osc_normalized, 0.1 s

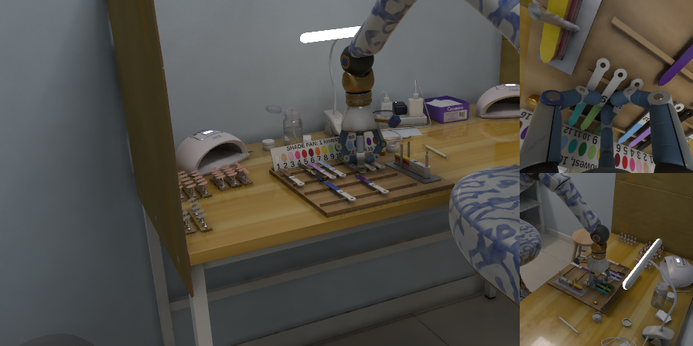R 563 144 21, 0 -2 -100, -9 100 -2, 14, tips 0 -16 133, 13 8 132, -11 7 132. Base. Camera -647 690 477, 92 -22 -33, -26 -96 -8

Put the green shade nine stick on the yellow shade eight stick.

[0.000, 0.000, 0.000, 0.000, 0.000, 0.000, 0.86, 0.000, 0.000, 0.000, 0.000, 0.000, 0.000, 0.000, 0.000, 0.000, 0.000, 0.000, 0.000]
